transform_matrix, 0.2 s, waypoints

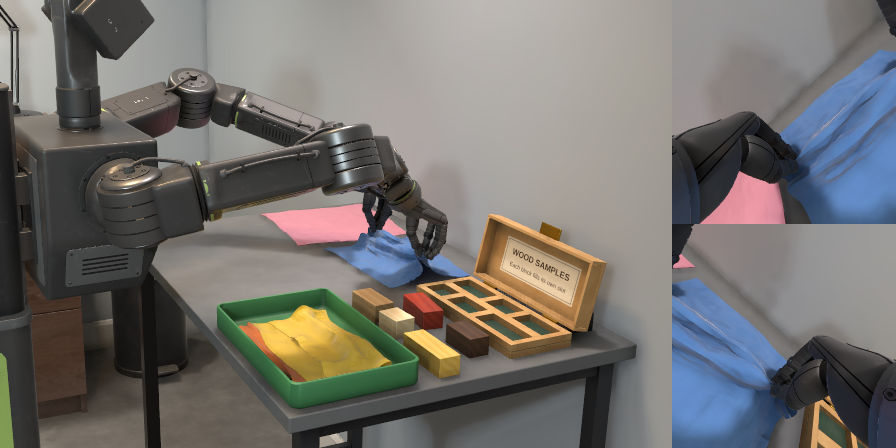R 669 -39 849, 2 0 -100, 100 -5 2, 0, tips 13 29 104, 18 39 104, 4 37 105, -11 38 102, -24 40 91. L 680 146 847, 2 0 -100, -100 6 -2, 0, tips 14 -29 105, 18 -39 105, 4 -39 101, -10 -38 102, -24 -86 87. Base. Camera -306 -1444 1412, 47 84 -29, 88 -48 2
right matrix: 0.053 0.998 0.021 0.669 0.999 -0.053 -0.003 -0.039 -0.002 0.021 -1.000 0.849; gripper: 0.000; thumb: 0.013 0.029 0.104; index: 0.018 0.039 0.104; middle: 0.004 0.037 0.105; ring: -0.011 0.038 0.102; little: -0.024 0.040 0.091
left matrix: -0.059 -0.998 0.017 0.680 -0.998 0.059 -0.003 0.146 0.002 -0.017 -1.000 0.847; gripper: 0.000; thumb: 0.014 -0.029 0.105; index: 0.018 -0.039 0.105; middle: 0.004 -0.039 0.101; ring: -0.010 -0.038 0.102; little: -0.024 -0.086 0.087
base: 0.000 0.000 0.000

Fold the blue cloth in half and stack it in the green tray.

right matrix: 0.053 0.998 0.020 0.669 0.999 -0.053 -0.003 -0.038 -0.002 0.020 -1.000 0.852; thumb: 0.017 0.062 0.086; index: 0.015 0.020 0.094; middle: 0.005 0.028 0.099; ring: -0.010 0.039 0.102
left matrix: -0.058 -0.998 0.017 0.680 -0.998 0.058 -0.003 0.146 0.002 -0.017 -1.000 0.850; thumb: 0.018 -0.064 0.085; index: 0.014 -0.020 0.094
